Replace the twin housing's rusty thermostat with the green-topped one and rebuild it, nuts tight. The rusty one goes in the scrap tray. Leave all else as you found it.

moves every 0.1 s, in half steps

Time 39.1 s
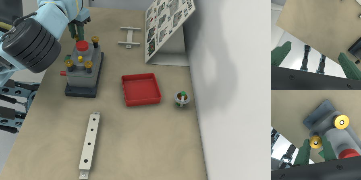C549 R451638432500600501586501450027e446587354 L447612499501600500534500406110e399589551

R499502498497380499500
R499502498497380499500e518526504
R499502498497380497500
R499502498497378497500e517526506
R499502498497380499500
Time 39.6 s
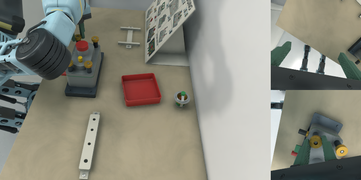C549 R451638432500600500583500556027e451593355 L447612499501600500534500406110e399589552

R499502498497380499500e514524503
R499502498497380499500
R499502496497380499500e515528507
R499502496497380499500
R499502496496378499500e514524508
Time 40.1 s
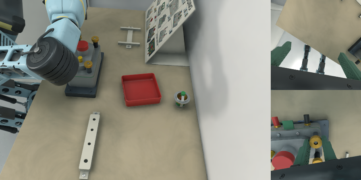C549 R451638433500600501487499599027e455600356 L447612499501600500534500406110e399589552

R499502496496378499500
R499502496496380499500e514526510
R499502496496390499500
R498502494496430499500
R498502494497474499500
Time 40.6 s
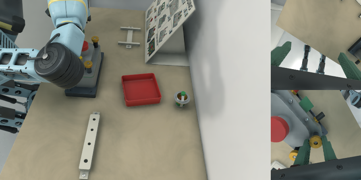C549 R451638433500600501410499544027e457605358 L447612499501600500534500406110e399589551

hold
R500502494497500499500
hold
R500502494497508499510
R498502494497550499507
R499502496498596501500
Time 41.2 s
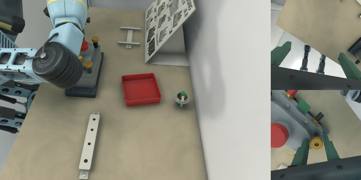C549 R451638432500600500423500564034e457604357 L447612499501600500534500406110e399589551

R500500500500616500500
R501500502502620499500e488476496
R500500500502620499500
R500500500502620499500
R498498501502620499500e488478496
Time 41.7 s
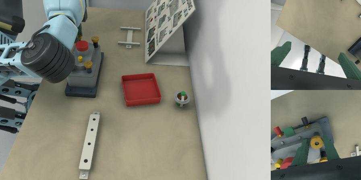C549 R451638432500600500524500597034e453597355 L447612499501600500534500406110e399589551

R498498501503620501500
R501500502503620501500
R500500500501620502500e484474497
R500500500500620500500
R500500500502620499500e484476497
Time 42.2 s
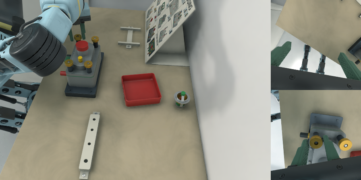C549 R451638432500600500595500532034e449590355 L447612499501600500534500406110e399589551

R500498500502620499500
R500500500503620501500
R500500500503620501500e483476500
R500500500503618501500
R500500500502618499500
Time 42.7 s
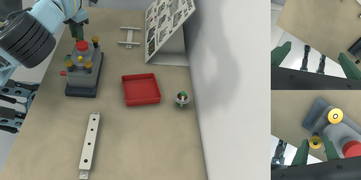C549 R451638432500600500571500429034e444583354 L447612499501600500534500406110e399589552

R498498501500620500500e478470504
R498498501501620502500
R500500500503620501500
R500500500502620499500
R500500500502620499500e471468508
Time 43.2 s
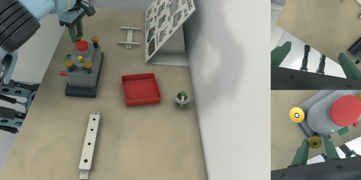C549 R451638432500600500468500405034e437574356 L447612499501600500534500406110e399589552

R500500500502620499500
R500500500503612501500
R498498501501570502500
R500498500500526500500
hold
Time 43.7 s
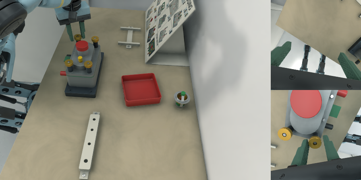C549 R451638432500600500411500454034e431568358 L446612499501600500534500406110e399589551

R500502500
R500502500500490500466e511510496
R500500500500450500500e528528490
R499500498498406501500
R499500498498384501500
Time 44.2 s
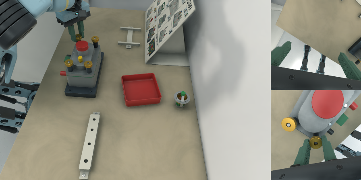C549 R451638432500600500441500419027e435572357 L447612499501600500534500406110e399589552

R499500498497380499500e533538490
R499500498497380499500
R499500498498380501500
R499500498496380501500e526532497
R499500498496380499500
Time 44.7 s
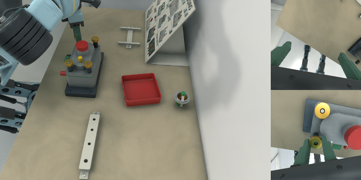C549 R451638433500600501547501412026e443581354 L447612499501600500534500406110e399589551

R501500497497380499500e523532500
R501500497497380499500
R501500497497380499500
R501500497497380499500e520526501
R501500497497380499500
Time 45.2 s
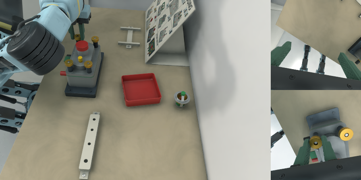C549 R451638433499600501600501492026e448589354 L446612499501600500534500406110e399589551

R501500497497380499500e519528506
R501500497497380497500
R501500497499380498500
R501500497497380499500e515526501
R501500497497380499500
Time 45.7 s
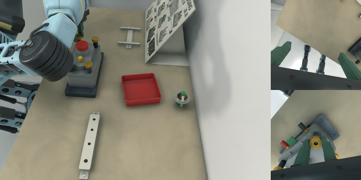C549 R451638433500600500541500591026e452596355 L446612499501600500534500406110e399589552

R501500497497380499500e515526505
R501502496497380499500
R501502496497380499500e513524506
R501502496497380499500
R501502496496380499500e514526510
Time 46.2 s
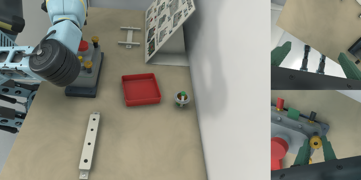C549 R451638433500600501437499577026e456602356 L446612499501600500534500406110e399589551

R501502496496388499500
R501502496497428499500
hold
R501502496497496499500
hold
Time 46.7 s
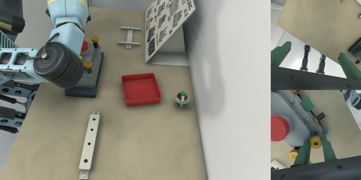C549 R451638433500600501410499543026e457605358 L446612499501600500534500406110e399589551

R501502496497508499510
R501502496499550498508
R501502496500596500500
R500500500500616500500
R501498502500620500500e488474496
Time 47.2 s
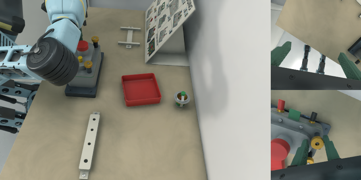C549 R451638432500600500458500591034e455600356 L446612499501600500534500406110e399589551

R499498503502620499500
R500500500502620499500e487478494
R500500500502620499500
R500500500503620501500e485476495
R498500501503620501500
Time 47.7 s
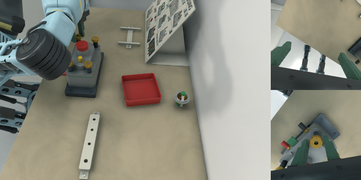C549 R451638432500600500563500578034e451594355 L446612499501600500534500406110e399589551

R500500500503620501500e486478497
R500500500502620499500
R500500500502620499500e485476499
R500498500501620502500
R500498500503620501500
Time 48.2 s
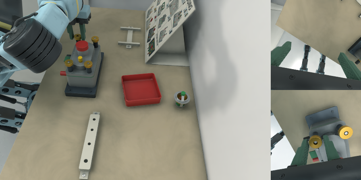C549 R451638432500600500597500477034e447587354 L447612499501600500534500406110e399589552

R500500500502620499500e481474501
R498500501500620500500
R500500500503620501500
R500500500503620501500e477472502
R500500500503618501500
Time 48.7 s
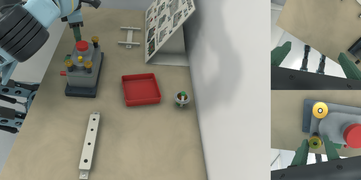C549 R451638432500600500523500403034e441579355 L446612499501600500534500406110e399589552

R500498500502618499500
R498498501502620499500e471468508
R498500501503620501500
R500500500501620502500
R500500500500620500500
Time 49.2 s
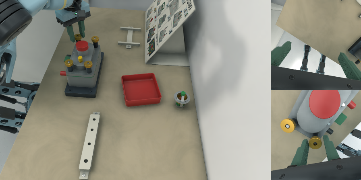C549 R451638432500600500422500437034e433570357 L447612499501600500534500406110e399589551

R499500503502620499500e466464517
R500500500502610499500e479480508
R500500500501570502500
R500500500500526500500
hold
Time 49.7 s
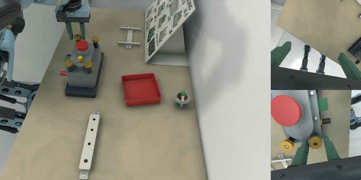C549 R451638432500600500400500497034e428565360 L447612499501600500534500406110e399589552

hold
R500500500500450500466e537538480
R502500499500400500500
R505502496498382501500e546548479
R499502498497380499500
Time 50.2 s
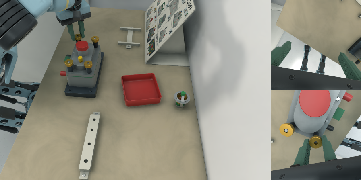C549 R451638433500600500425500434027e435572356 L447612499501600500534500406110e399589551

R499502498497380499500
R499502498498380501500e530536493
R501502497498380501500
R501502497497380499500e526534497
R501502497497380499500
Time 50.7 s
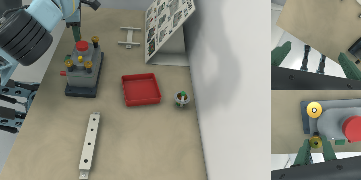C549 R451638433500600501526501403027e443582354 L446612499501600500534500406110e399589551

R501502497496380499500e523530500
R501502497496386499500
R501502497497392499500
R501502497497390497500
R501502497497386497500
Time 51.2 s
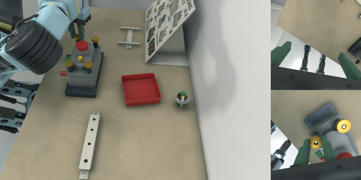C549 R451638433500600501597501475027e447588354 L446612499501600500534500406110e399589551

R501502497497382497500
R501502497497380497500e518526504
R501502497497380497500
R501502497497380499500
R501502497497378499500e515524505
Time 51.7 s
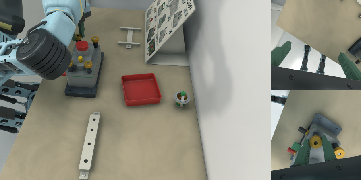C549 R451637433499600501566500575027e451594355 L446612499501600500534500406110e399589551

R501500497497378499500
R501500497497380499500e515526507
R499498498497380499500
R501498497497380499500e513522506
R501498497497380499500e514524508
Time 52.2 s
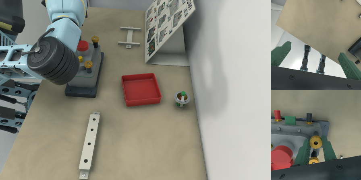C549 R451637433499600500461499592027e455600357 L446612499501600500534500406110e399589551

R501498496497380499500
R501498496497382499500e512522509
R501498496497416499500
R501500496498462501500
hold
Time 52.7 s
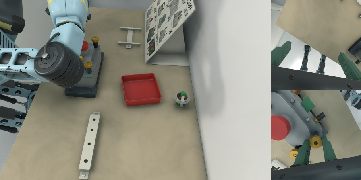C549 R451637433500600501410499543027e458605358 L446612499501600500534500406110e399589552

R501500496
R501498496497502499500
R501484496497518499500e490476497
R501466496500540500500e474444493
R515458495500568500500e458422485
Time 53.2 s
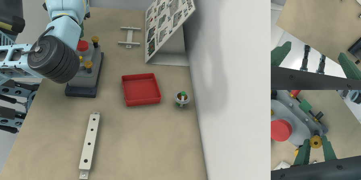C549 R452632432500600500420500560027e455600357 L447612499501600500534500406110e399589551

R536464493502590499500e464438488
R563482492502602499500e482472492
R585502488500604500500e497496497
R596522484500604500500
R597534486500602500500
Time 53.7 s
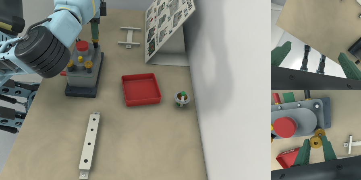C549 R472632429499600500502500600027e451592355 L447612499501600500534500406110e399589552

R593542487501602497500
R589552487501602497500
R583562489500602500500e516524509
R577570489500602500500e522532513
R563580492499602498500e521536510
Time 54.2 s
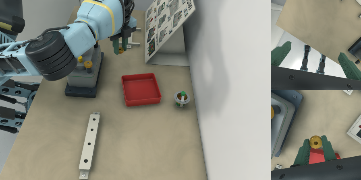C549 R492646426499600500577501564027e454597358 L447612499501600500534500406110e399589551

R547588495501602497500
R527584499501602497500
R512572498500602500500
R503550501502590499500
R500532500502572499500
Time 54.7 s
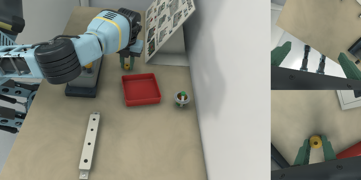C549 R499666425500600500596500471027e457602360 L447612499501600500534500406110e399589552

R500516500500544500500
hold
hold
R500504500500500500511
hold
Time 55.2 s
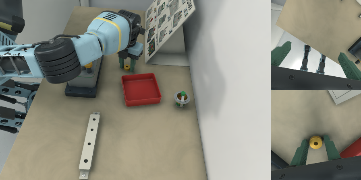C549 R499668425500600500591500459038e457602360 L447612499501600500534500406110e399589552

hold
R498484501500516500500
R498460501502540499500
R500436500502568499500e490474502
R499422498500592500500
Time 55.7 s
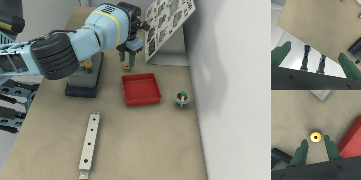C549 R499658425500600500570500428038e456599360 L446612499501600500534500406110e399589552

R479418482500604500500
R451422458502608499500
R431430438503608501500
R421436431503606501500
R419442430501606502500e438486423
